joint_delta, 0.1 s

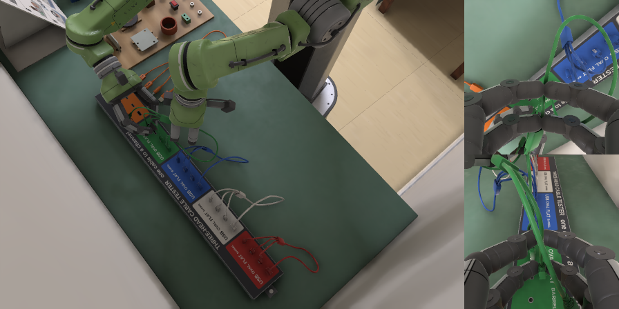R joints 9 13 39 28 94 -97 21, 616 -53 75, 21 87 -45, 97 -23 2, 0, tips 18 -8 146, 18 5 146, -18 10 147, -18 -10 147. L joints -16 14 49 48 134 135 0, 579 30 137, 5 -10 -99, 84 54 -1, 0, tips 18 8 131, 18 -5 131, -18 -6 131, -18 7 131. Torso joints 735. Base. Camera 856 308 980, -32 -17 -93, -61 79 6

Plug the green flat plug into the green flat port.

R497486505504510500503500t500505498i500493497m500489496r500511496 L516501507482511488400500t500485489i500522483m500522483r500479484 B500500500
